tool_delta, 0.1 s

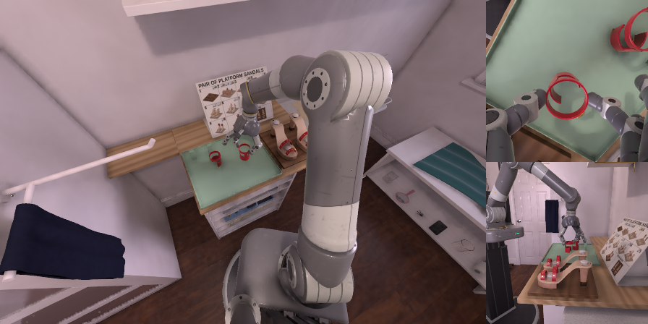R 9 645 537, -10 99 -11, -85 -2 53, 51, tips 0 -39 175, 30 97 175, 0 36 178, -30 104 172. Camera 756, 0 82 57, 100 0 0

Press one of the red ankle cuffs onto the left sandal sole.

R486494485500498516485t500518496i500497501m500474492r500496502
